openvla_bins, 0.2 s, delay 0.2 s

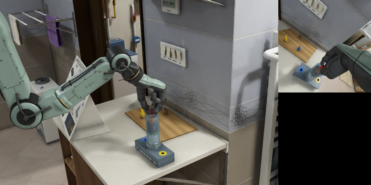R 46 63 1239, 7 92 39, 87 -25 43, 8, tips 18 42 148, 31 70 150, 8 68 150, -14 52 68. Base. Camera 753, -7 -92 -39

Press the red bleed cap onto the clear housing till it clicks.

128 128 128 128 128 128 0 128 126 129 128 128 128 128 128 128 128 128 128 128 128 128
